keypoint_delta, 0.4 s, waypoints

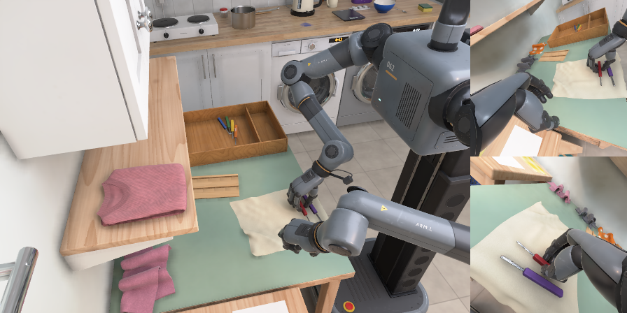R 191 858 753, -1 100 0, -96 -1 -30, 8, tips 17 35 123, 25 60 124, 6 59 124, -14 57 121. L 139 718 495, 12 98 13, 78 -1 -63, 40, tips 17 -19 123, 26 -75 125, 6 -75 125, -13 -40 67. Base. Camera 1699, -3 64 77, 100 5 0

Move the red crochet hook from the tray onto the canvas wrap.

R495500499505500501496500498t500497500i500503500m500503500r500503500 L500500500496500503503500497t500500500i500500500m500500500r500500500 B500500500
